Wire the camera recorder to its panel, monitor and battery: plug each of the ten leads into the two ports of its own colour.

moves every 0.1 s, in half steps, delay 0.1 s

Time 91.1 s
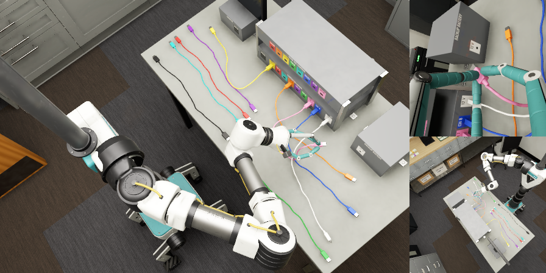C567 R548822372582556513444583491005t500496696i512505698m490504698e506759277

R478454622501438499500t500510496i471490487m529489486
R490464612501444499500
R505478598501452499500
R517494573501464499500
R521504549501476499500
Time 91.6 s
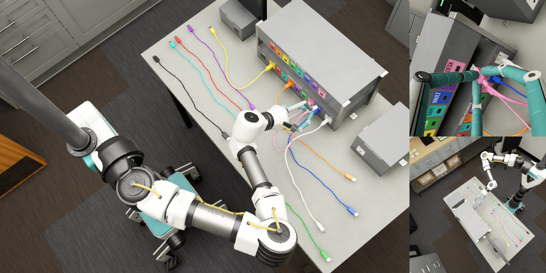C567 R546814399570556545453583470005t500496696i511505698m490504698e506757279

R516506527501486499500i470490487m530490486
hold
R500498503
hold
hold
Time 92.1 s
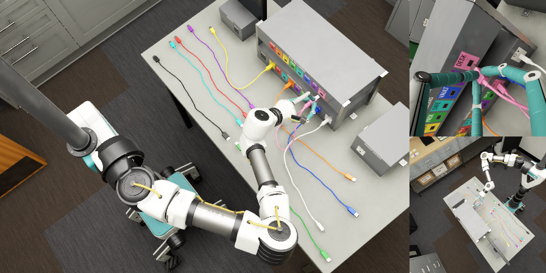C567 R548815404566555551457584467005t500496696i511505698m490504698e506757279

R503498503497498503500
R509498508494496503500
R511498511
R510498513t500509497i470491487m531491486
R507498510
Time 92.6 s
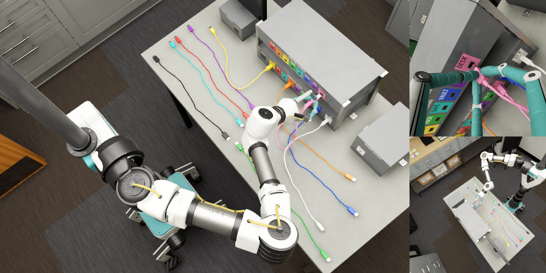C567 R551816406564557551456582464005t500496696i511505698m490505698e507756280

R507498507e501492501
R506498506m530491486
R506498506i470491487
R507496507t500508497
R509498508
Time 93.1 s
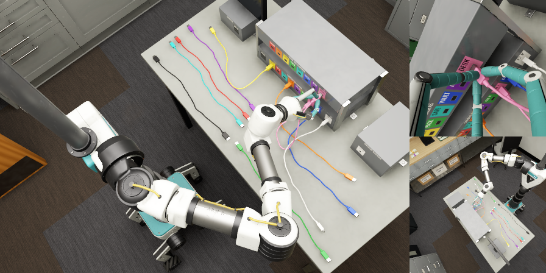C567 R552816407564557551456582464005t500497696i511506698m490505698e508755281

R510496510m530491486
R511496511t500507498
R511496511
R513496510t500506498i470490487
hold
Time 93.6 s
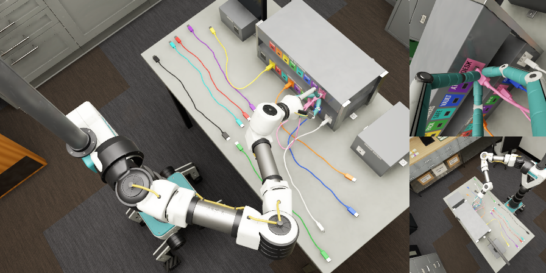C567 R553815408564557551456582464006t500499695i511508698m489507698e508754283

R511498508
Rt500504499m531489487
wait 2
R504500504t500502499i484494494m516494494
R501500501t500500499i499500500m500500501
R497500500t500499500i501500500m499500500
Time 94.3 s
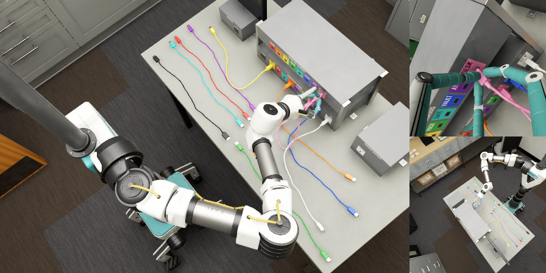C567 R553815408564557551456582464007t500499695i512509698m489508699e508754283

R494502497t500498500i501501500m499501500
R490502496t500497501i501501500m499501499
R487502493501500499500t500497501i501502500m499502500
R482504490507500490500t500489502i504502500m496503500
R475510483517502480500t500490504i500498501m500499501
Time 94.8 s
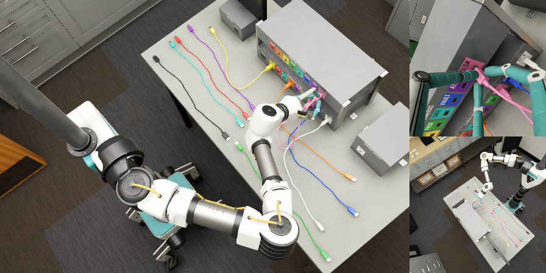C567 R552816407565556552457583465016t500492696i515511699m486510699e507756281

R470514479524504473500i499497501m502497501
R467516479525506472500t500496502m503497501
R476510487518504479500t500503499i497498499m503498499
R484504496t500501500i498499500m501499500
hold
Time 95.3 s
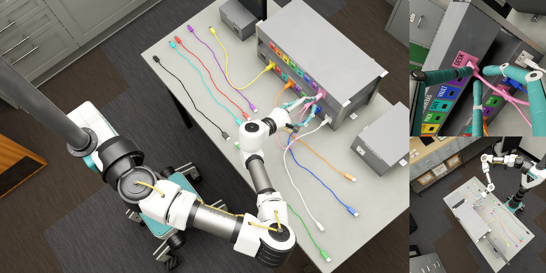C567 R548818403574536556471593478015t500487699i513507699m488507699e505765278

Rt500501500m501499500
Rt500505500i496498500m504498500
hold
Rt500502499i496498499m504498499
Rt500507497i491494496m509495496
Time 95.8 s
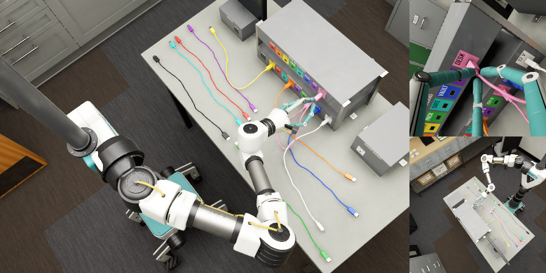C567 R548818404575536556471593479007t500490699i509506699m492505699e505765278

R500496503t500501500i499499500m500500501
R503496506t500498501i499499501m498501501
R509492508i498498501
R513490510500498500500i496497500
R518486513i499499499
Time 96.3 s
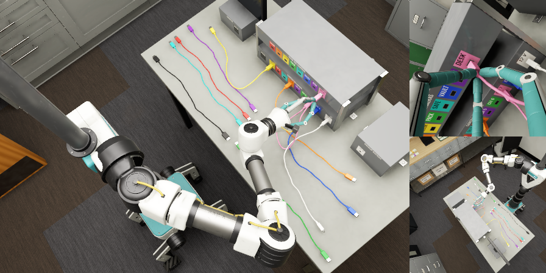C567 R548817404574536556471593478005t500493698i508505700m492505699e506765278

R524486515t500501500i493495497m506496498
R526488517t500504499i488492494m512493495
R527490518t500500501i490492496m509494497
hold
Rt500499501
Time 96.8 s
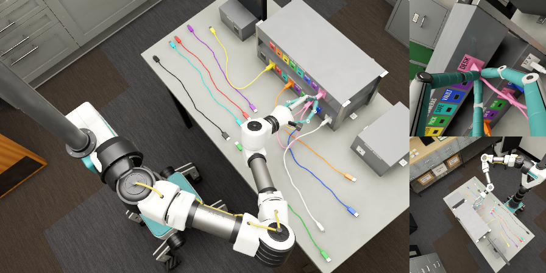C567 R550816405573537557470593478004t500498696i508508700m492507699e506764279

hold
hold
R507496504t500497501i491491497m508493497
R496498499t500492502i497495498m502496498
R491498494t500488503i503498500m496500500
R489496494t500488503i506501500m494502500
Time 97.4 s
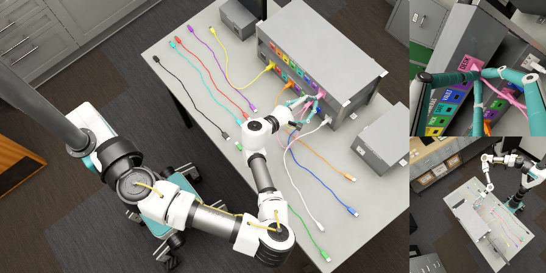C567 R550816405574537557471593478008t500490698i509506699m491505699e506764278

R487494493t500493501i506502500
R489494494
R489488494t500499500i501500500e497490492
R487478493t500497500i503502500m497502500
R484466490500494500500t500495500i504502500m496503500
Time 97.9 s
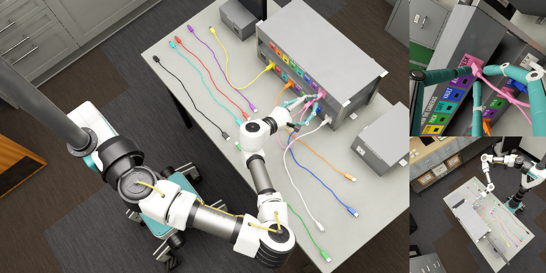C567 R548814404574536557471593478022t500483699i515509699m485508699e505763277

R482462484499486501500
R477458477499470501500i502501500
R472462472499454501500
R466474466499438501500
R457490463499428501500
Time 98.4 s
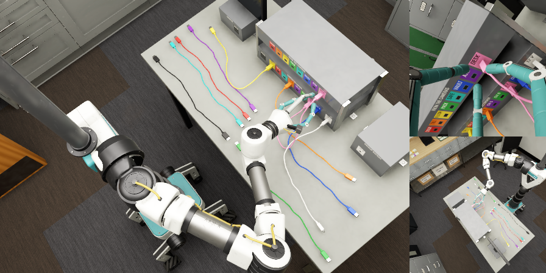C567 R544808401562537569475593472030t500478699i519510699m482511699e497758261

R446500455496422501500
R435502446493420501500
R422502439492420503500
R412506435489422503500
R405522431484426501500
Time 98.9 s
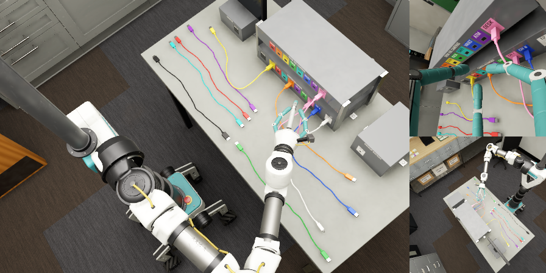C567 R526809390510542590496591458030t500478699i519511699m482511699e484756245

R401540430483432500500
R399562431483438500500
R402576434483442497500
R406590438484448496500
R412598444484452496500
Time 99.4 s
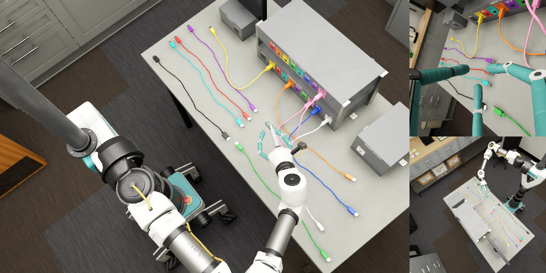C567 R505821376474551582516586451030t500478699i519511699m482511699e482756242

R425602454487458496500
R442596465490466496500
R465582479493474496500
R479562490494482497500
R490536496
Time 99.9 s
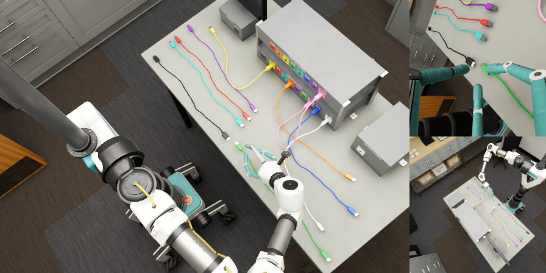C567 R490843366454558567533581452030t500478699i519511699m482511699e486758247

hold
R497502500
hold
hold
hold
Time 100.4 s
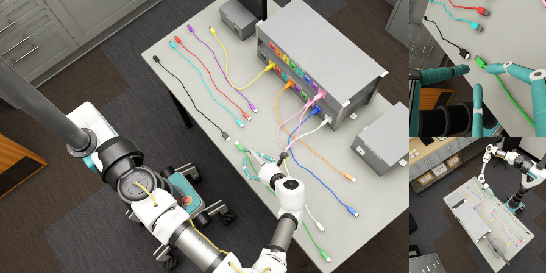C567 R490845366453559566534581451030t500478699i519511699m482511699e488759248

hold
hold
R497496503
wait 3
R487508513
R476522527
R462540547
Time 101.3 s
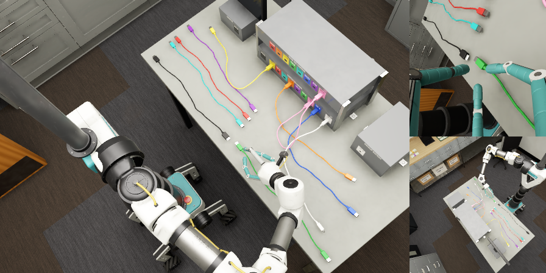C567 R488847368453559566534581452030t500478699i519511699m482511699e489760250

R456550558501500499500
R459550552
R469540540t500502500i498499500m502499500
R480524523i497499499m503498499
R490514510t500508498i490494497m510494497
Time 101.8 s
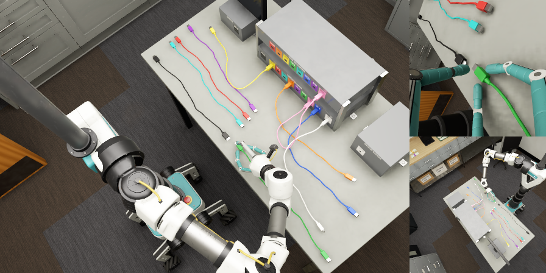C567 R481856378453559566534581452027t500480699i517510699m483510699e494764257

Rt500504500i497498500m503498500
Rt500503500i498499501m501499501
Rt500502501i503503501m496503501
Rt500503501m497502501
Rt500504501
Rt500503499i495498499m505498499
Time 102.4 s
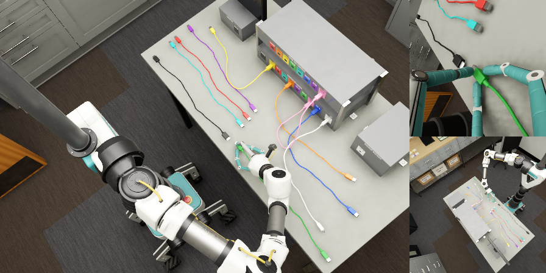C567 R481857378454559566534581452018t500488700i515508699m485508699e495765258

Rt500511495i484491495m516492495
Rt500518492i474486490m525486489
Rt500517492i474486488m526486488
R496494501t500514494i474488488m526488488
R496482501500504500500t500512495m527488488
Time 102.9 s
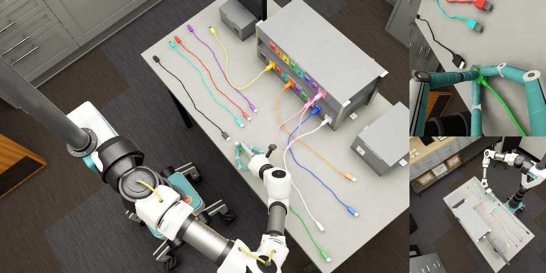C567 R481857378454559566534581452005t500496695i511504698m489504698e495765258

R499464501500508500500t500511496
R507434507501514501500m527489488
R518410516504518501500i473489488
R540392531507522504500e484472476
R561388547510526504500e491474486
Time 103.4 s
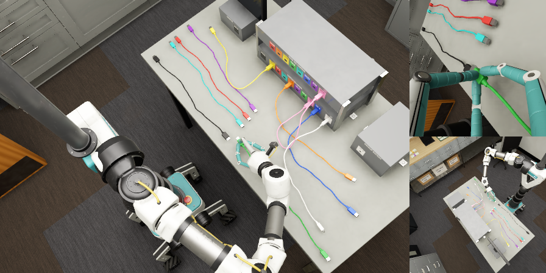C567 R486841382461556573527583450005t500496696i511504698m489504698e491761252

R582406562511536506500
R589434572510550504500
R589472575508562503500m528490488
R584500572506572500500
R577520568501578499500
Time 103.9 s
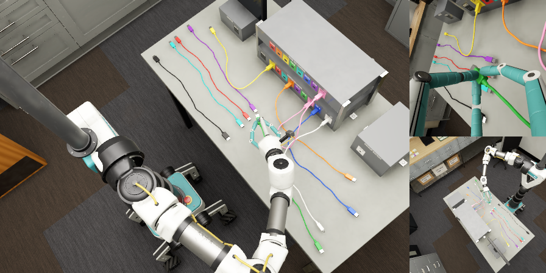C567 R508831398493551586504586449005t500496696i511504698m489504698e493760254

R567530563499582499500i472490488
R557534559497584500500
R551534556496584501500
R547536555496584501500
R547540555493582501500t500510497
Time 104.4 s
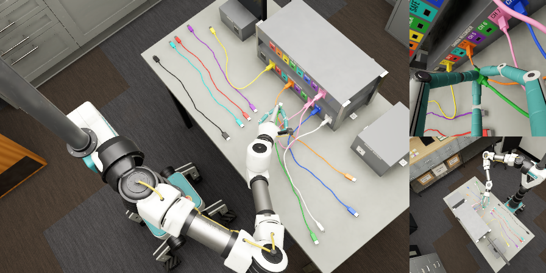C567 R525839410542553574473585455005t500496696i511504698m489504698e502767270

R545542554493574501500i471491487m529491487
R547540552494562500500
R541534544497546500500
R533524535499530499500
R520514520
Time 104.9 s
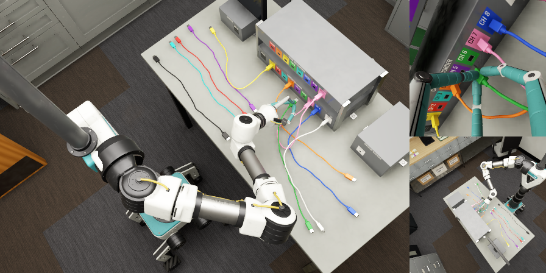C567 R535846418565555553457583466005t500496696i511505698m489505698e508778297

hold
R500500500500502500500
hold
hold
hold
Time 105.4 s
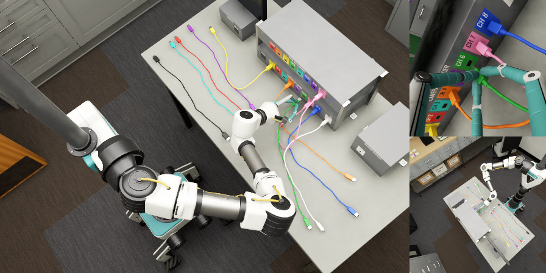C567 R537847419566555551456583467005t500496696i511505698m489505698e508779299

R503498506501502499500t500508497i470491487m530491487
R509500511504502499500
R513500513504502499500
R511500511i470492487m529491487
R509498508
R506498508501500499500t500514494i474486488m526486488
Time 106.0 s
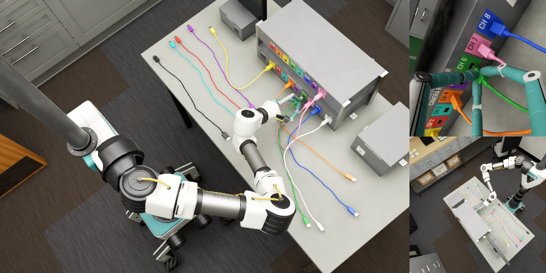C567 R539848421567554551456584469005t500496696i511505698m489505698e508780300

R507496507
R506498506
R507496507
R509496508t500513495
R510496510
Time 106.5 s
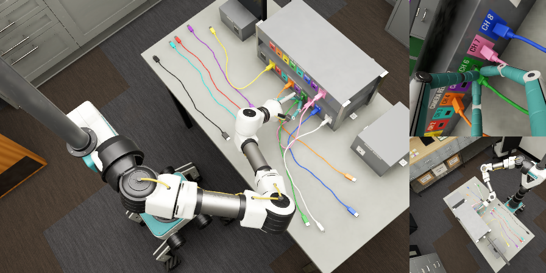C567 R540847422567553551457585469005t500497696i511505698m489505698e508780301

R513496510
R513496510
R514496511
R513496510
hold
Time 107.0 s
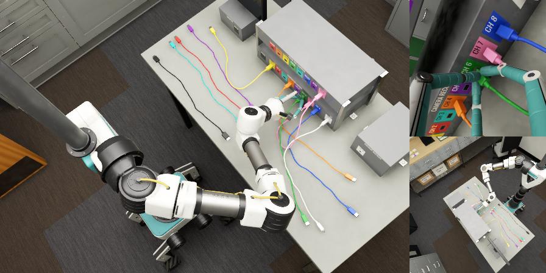C567 R542847423567553551457585469003t500500694i511504698m489505698e508779302

hold
R504498504i474487489m526487489
R500500500t500502499i481491493m519491493
R496500499t500490503i495499498m505499498
R493500496t500482505i505505501m496505501
R492500497t500482505i506507502m494506502
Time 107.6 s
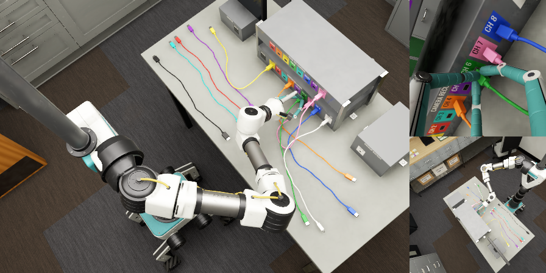C567 R542847423567553551457585469011t500490697i512504698m487505698e508780302

R489500494i506507502m495506502
R483506489506500492500t500497500i505506501
R476510485510500482500t500504500i499501501m503498500
R470516479514500475500t500504499i496498499m505497498
R469518480517500474500t500507498i490495497m510494496
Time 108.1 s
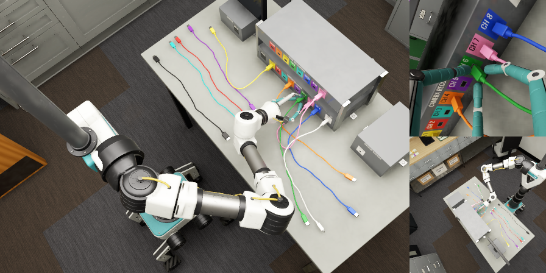C567 R538849420572543554466590474018t500484699i513507699m487508699e507784300

R476512487513500482500t500501500i499500500m501499500
Rt500504499i496499499m504497499
R494498500t500505499i495498499m505497499
Rt500507498i492496497m508495497
Rt500496502i502502502m498502502
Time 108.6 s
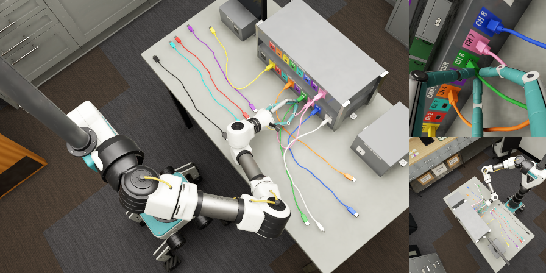C567 R536850419575536556471593478008t500487699i509505698m492505698e505788299

Rt500498501i502501501m497502502
Rt500503499i495498499m503498499
Rt500508498i491496497m508495497
R500496503t500507498i491495497m509495497
R503496506t500504499i494497498m505497499
R509492508t500504499
R516490510
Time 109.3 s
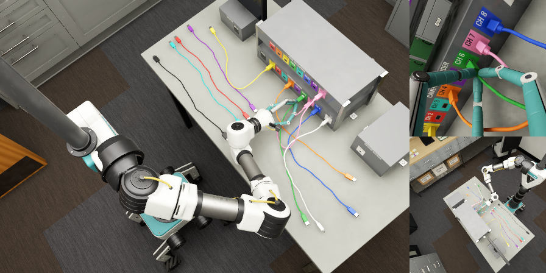C567 R536850419574536556471593478004t500490698i507504698m494504698e505788299

R521486513t500505498i492495497m507495497
R527486515501500499500t500505498i491494496m509494496
R528488517t500505499i490492496m510492496
R528490517t500505499i489491495m511491495
Rt500506499i487490495m513490495
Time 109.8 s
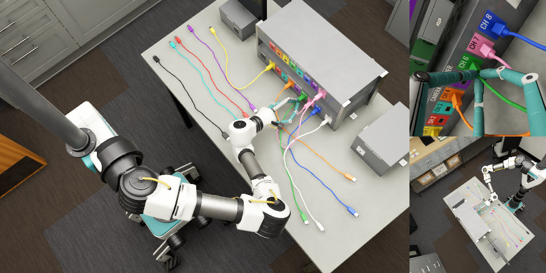C567 R538848420574537556471593478003t500495696i507507698m494507698e505787300

R520490514t500506499i486488494m514488494
hold
hold
R507494507t500503499i487488494m512488494
R496498499t500497501i495493498m504493498
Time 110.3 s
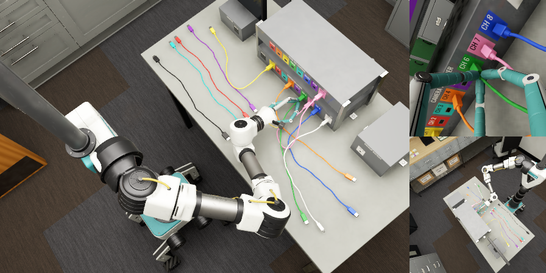C567 R538848420574537556470593478003t500496696i507508698m494508698e505787300

R492498497t500490503i504498501m495498501e501496496
R490496496t500488503i507501501m492501501e501494496
R492494497t500489503i508502501m492502501e501494496
R490492496t500496501i507502501
R490486493m499500500
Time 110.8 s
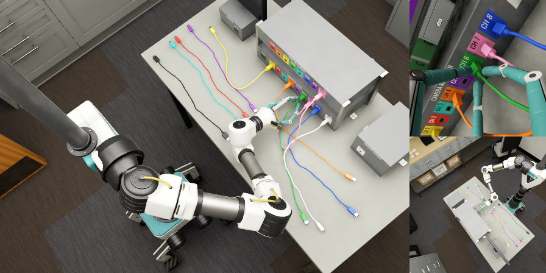C567 R537848420574536556471593479021t500483700i515508700m485508699e505787300

R486478492t500498500i506503500m498502500
R483466492500506500500t500496500i507504500m496503500
R476454496499514501500i505503500m496502500
R463438503497528503500i500501500m498501500
R449422511496542504500i497499500
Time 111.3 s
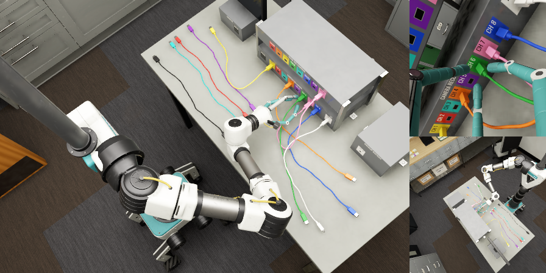C567 R533839418579537548468593481031t500479700i521512700m482511699e506786301

R429414526494558508500
R419416536496566510500e479532682
R429440534496556510500e482506666
R452466523497538506500e492472619
R465484521499522504500e507428589
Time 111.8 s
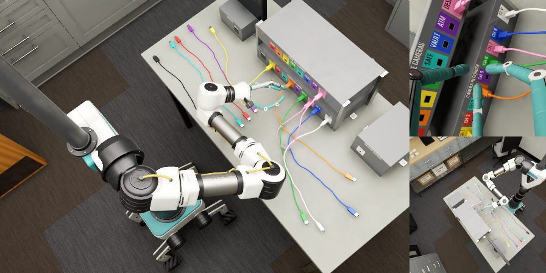C567 R521827422589543515457590493029t500479700i518510700m482511699e503789332

R463494528500512506500e514366599
R473494518499512504500e510304612
R492490497497518500500e497310599
R499488487497522500500e487384567
R493490493499522501500e486458540
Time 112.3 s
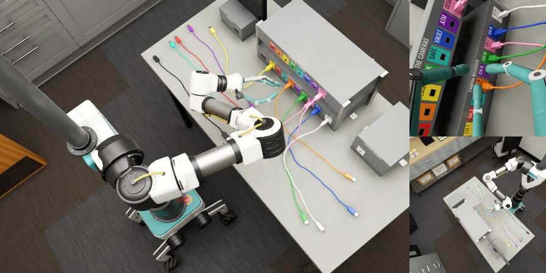C567 R517825423590544505456590497029t500479700i518510700m482511699e504758353

R484492504499518504500e487494527
R482492510499516504500e486496528
R475496514500520506500e477484542
R456504527501540507500e445462592
R436512538503560508500e411458632
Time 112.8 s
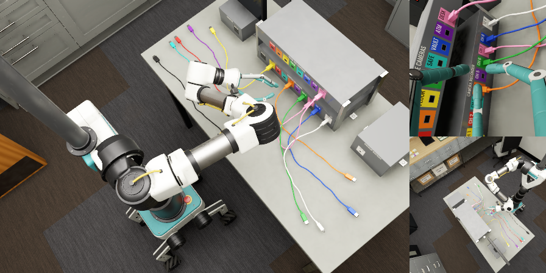C567 R512826425587547488453588507029t500479700i518510700m482511699e499754363

R420522550503574511500e389470643
R414528550504580513500e380494632
R414538547506582514500e379518613
R420546541507580513500e383536592
R432554534507572510500e391556572
